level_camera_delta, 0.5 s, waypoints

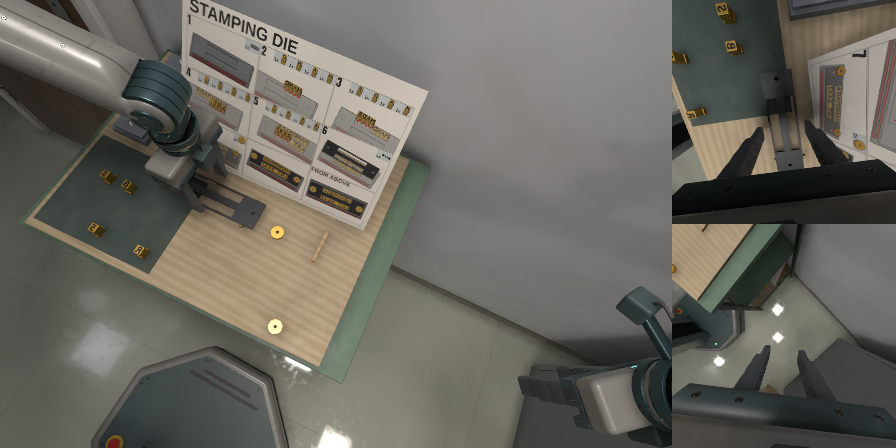R 344 512 -33, -1 100 1, 98 0 18, 50. L -180 664 306, 3 100 -2, 42 0 91, 74. Base. Camera 717, 10 94 34, 99 -10 0

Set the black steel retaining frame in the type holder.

R499500501 L500524500500501500500 B500500500
